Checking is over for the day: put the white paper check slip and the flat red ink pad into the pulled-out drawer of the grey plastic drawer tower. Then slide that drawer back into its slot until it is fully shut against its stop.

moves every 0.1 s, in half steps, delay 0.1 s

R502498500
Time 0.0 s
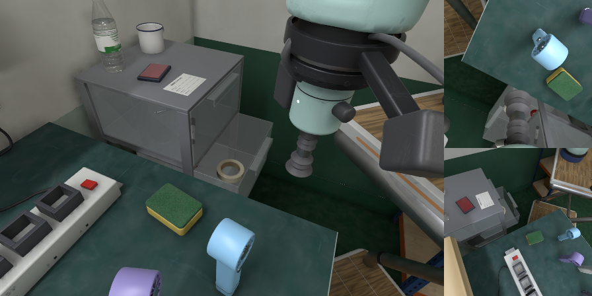C541 R519544295500600500406500466040e577437344

R495500507
R469510531498504498500
R429526576498508496500e462524524
R389544634496512496500e442540540
R369562694494514497500e428556564
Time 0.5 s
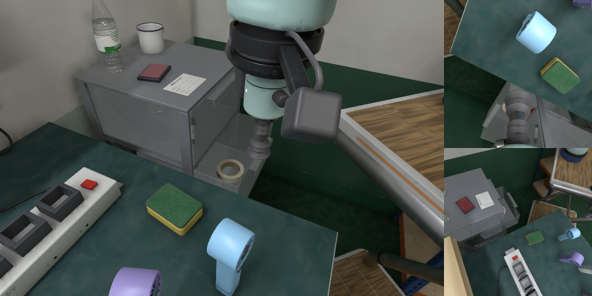C541 R508548307502600498405501470040e572440347

R369576750496516498500e422570584
R389582791498516502500e428580600
R425584811500514504500e441582609
R467578805504510504500e457580607
R499564769506506503500e471572595
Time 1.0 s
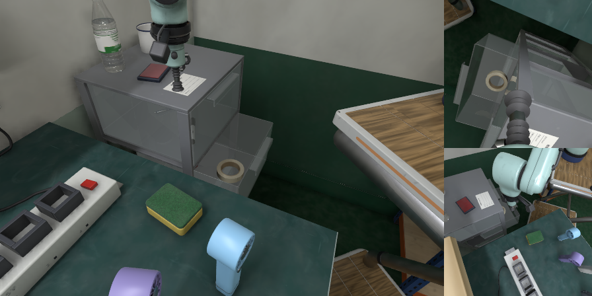C541 R479570382502600495401501484040e553460371

R517548709508504503500e485556574
R519528633e493536547
R512510561504500502500
R504500516
hold
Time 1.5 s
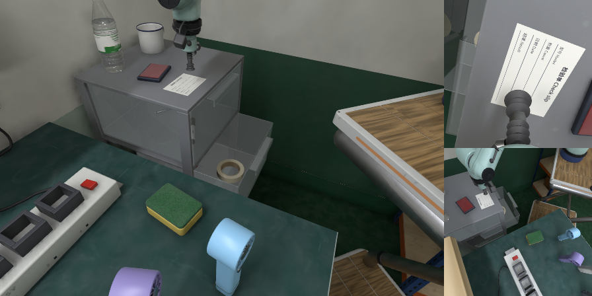C541 R481579422500600500401500486040e549473389

hold
hold
R502496498
hold
R504494496
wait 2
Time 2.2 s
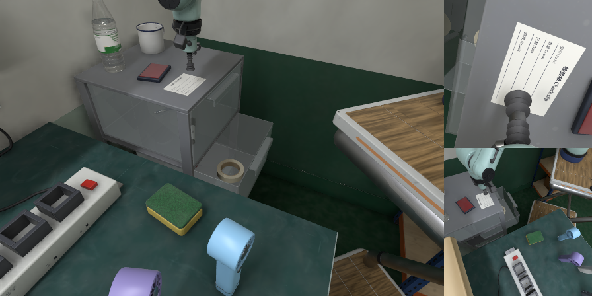C541 R481579422500600500401500486040e549473389

hold
R501502514
R499510530
R500524540500502502500
R498534540
R499540528
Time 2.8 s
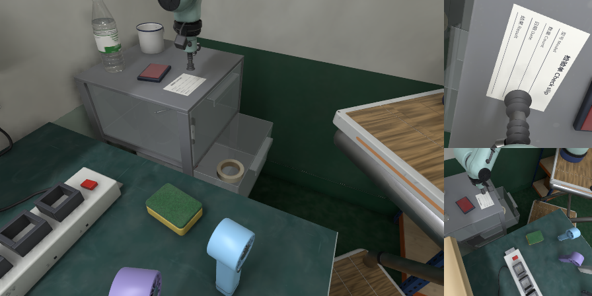C541 R481582428500600500401500487040e548476392

R499540512
R502532502
R504520500
R502508498
hold
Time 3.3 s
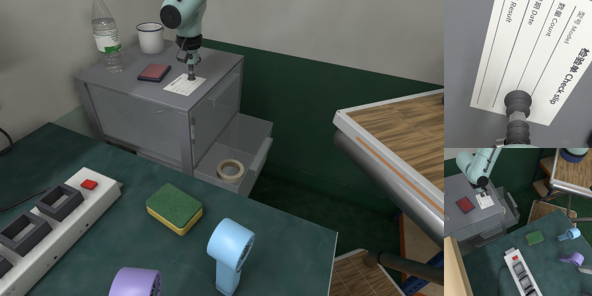C541 R481592432500600500401500487040e546484395

hold
R502498498500500500460
hold
hold
hold
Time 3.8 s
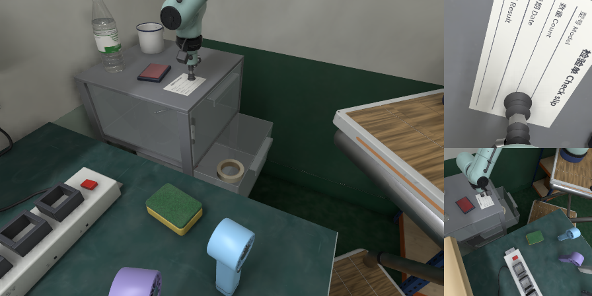C541 R481592432500600500401500487000e546484395

hold
hold
R502496500
R502484500
R504468498
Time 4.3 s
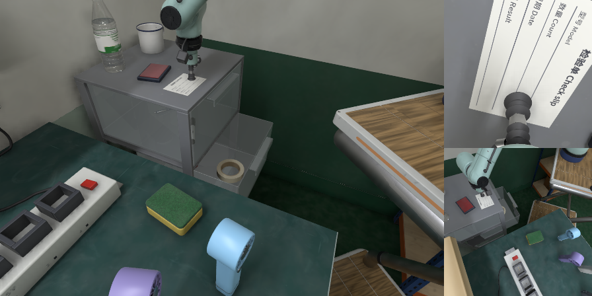C541 R481591432500600500401500487000e546484395

R510456495
R515452490
R517460490
R515474490
R510486495
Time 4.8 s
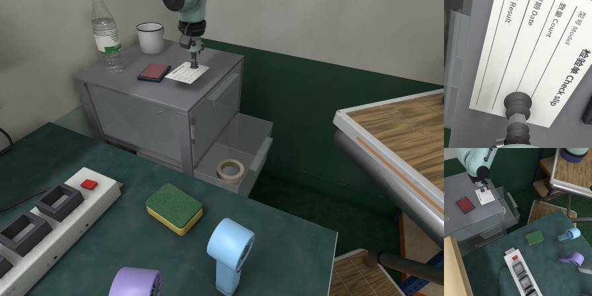C541 R484582430499600500401499487000e549476394

hold
hold
R502498498
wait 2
R519498490
R538496478
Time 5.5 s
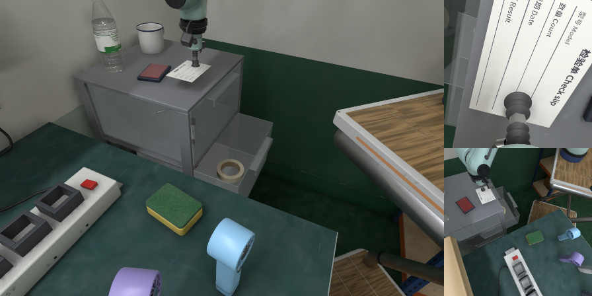C541 R485581430500600500401500487000e550474393

R559494466
R576494458
R586498453
R588508451
R580532454
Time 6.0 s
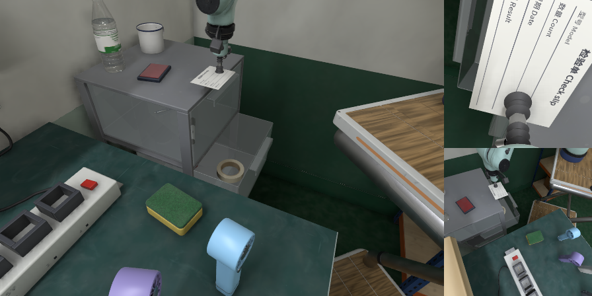C541 R504581419499600500401499487000e556461387

R567556463
R544578475
R523594486
R507600493
R502600498
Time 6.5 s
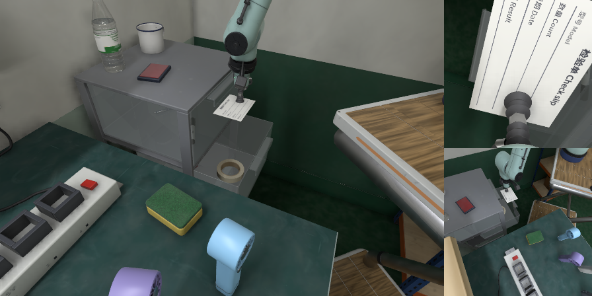C541 R516601412500600500401500487000e551466385

R500600498
R500600498
R500602498
R500600498
R500600498
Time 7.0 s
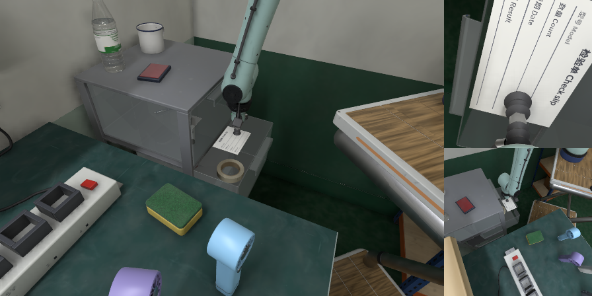C541 R516630412500600500401500487000e541490387

R500600498
R498600500
R496598500
R494600503
R494600503
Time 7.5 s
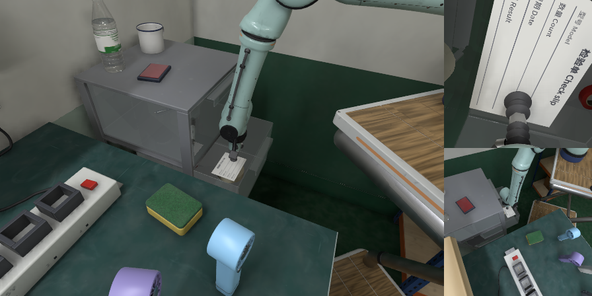C541 R515659412500600500401500487000e536517389

R492598503
R490598503
R492598503e525608508
R494596503e531606507
R498580502e532594499
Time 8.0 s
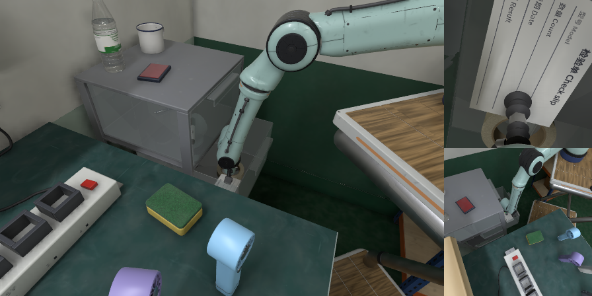C541 R512687413500600500401500487000e539547389

R500562500
R500542500
R500526500
R502510500
hold
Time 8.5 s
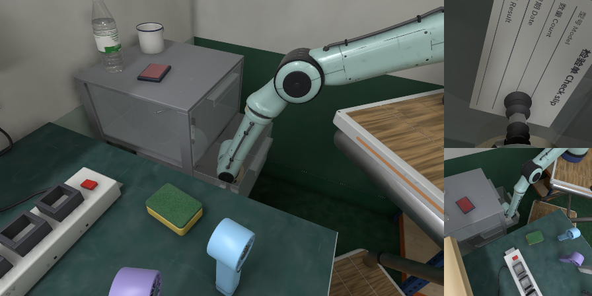C541 R512700413500600500401500487000e546566389

hold
R502502500500500500530
hold
hold
hold
hold
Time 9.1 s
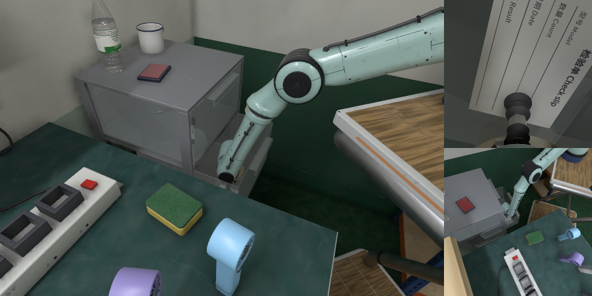C541 R512701413499600500401499487040e547567389

hold
R502488500
R502468500
R500440498
R502414498
R504398498
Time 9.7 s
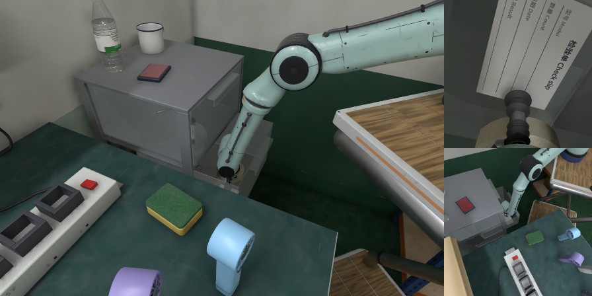C541 R512691413499600500401499487040e543558389

R508392495
R512390495
R512388495
R512388495
R510388495
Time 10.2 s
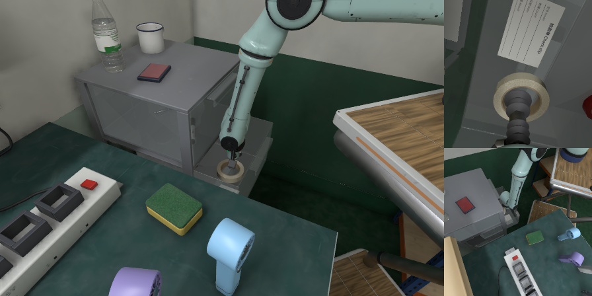C541 R514662412499600500401499487040e536527389

R506388495
R504390496
R504390498
R502388498
R502388498
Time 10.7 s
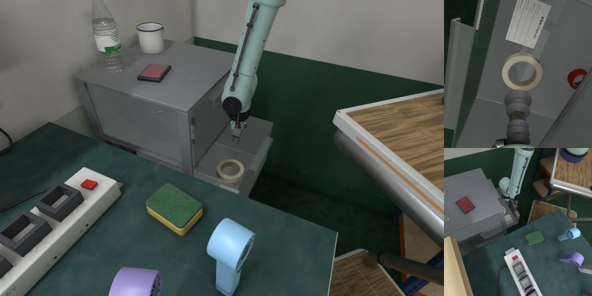C541 R516631412499600500401499487040e539497388

R502390496
R502390498e542406496
R502388498
R498390500
R490392503
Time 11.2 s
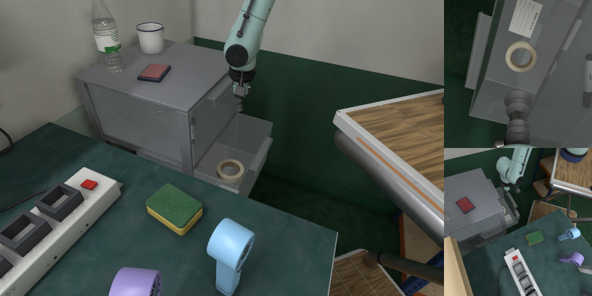C541 R515598411499600500401499487040e552466384

R475398511
R454408519500500500500
R433428529500500502500
R415450539502500504500
R408474541502500504500
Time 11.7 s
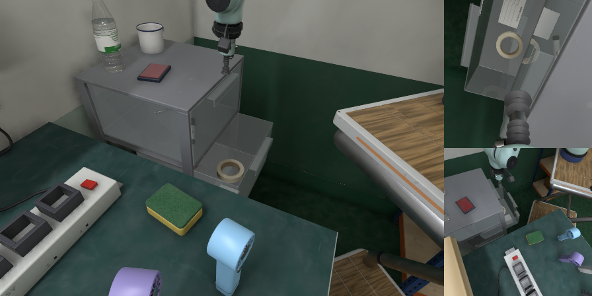C541 R503577417498600500401498487040e558457384

R404488542
R402498544502500504500
R402500546503500506500
R406500542
R412500541502500504500
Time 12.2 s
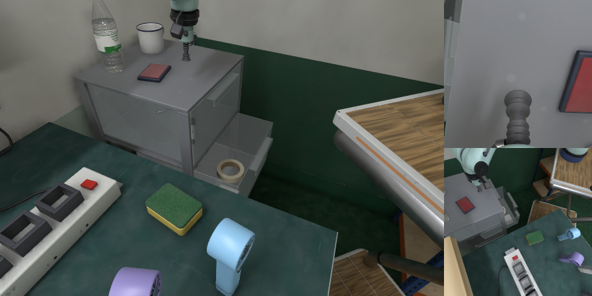C541 R475575429495600502401496487040e549473391

R427500534
R448498523500500504500
R471498513
hold
hold
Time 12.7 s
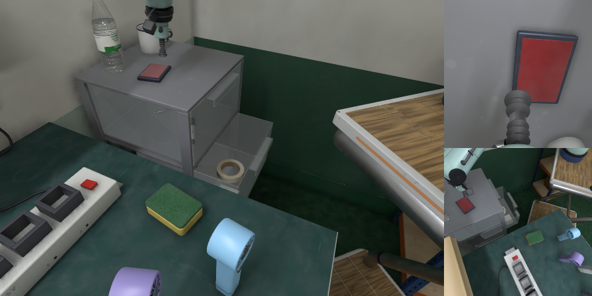C541 R460576436494600502401494487040e542493395

hold
hold
R497506508
R494516519
R493530527502500502500
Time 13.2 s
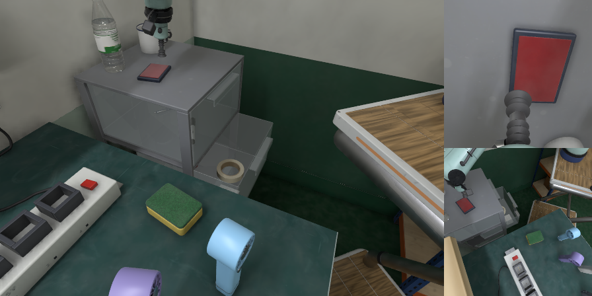C541 R460577438493600502401494487040e542494395

R489538529
R492538519
R499532508
R502524502
R502518500
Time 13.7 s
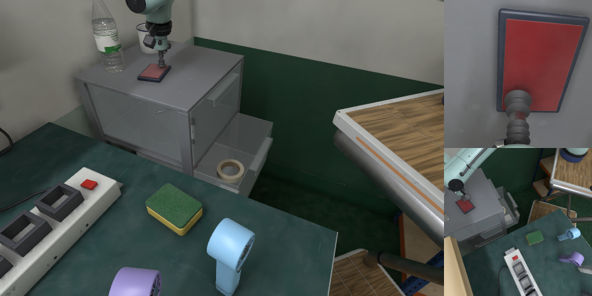C541 R457587443493600503401493487040e540508398

R502506498
hold
hold
R502498500500500500460
hold
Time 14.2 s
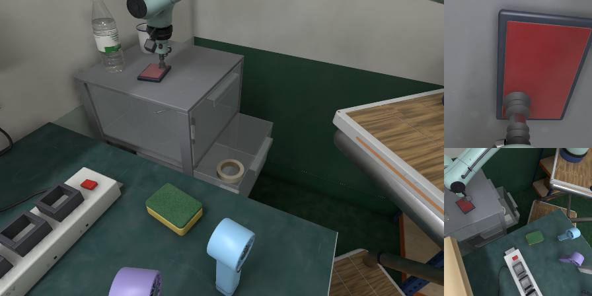C541 R457589443493600503401493487040e540510398

hold
hold
hold
hold
R500496498
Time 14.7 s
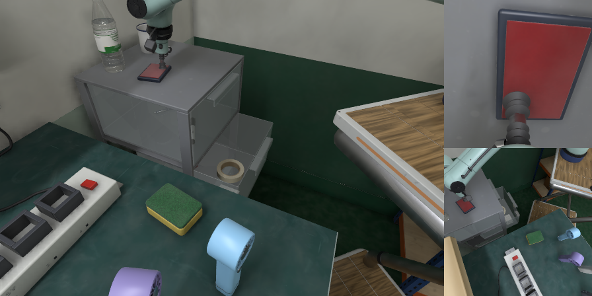C541 R458589443493600503401493487000e540510398

R500484498
R502468498
R510456495
R515450492
R517458490
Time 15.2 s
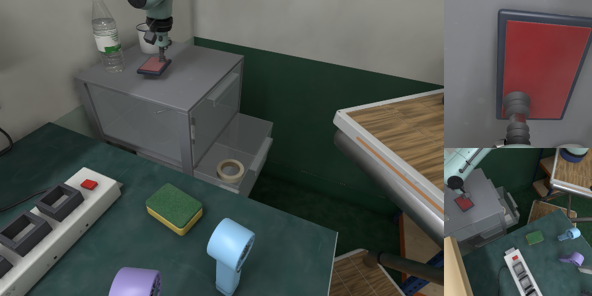C541 R459582442493600503401493487000e541505398

R515474490
R510486495
hold
hold
hold
hold
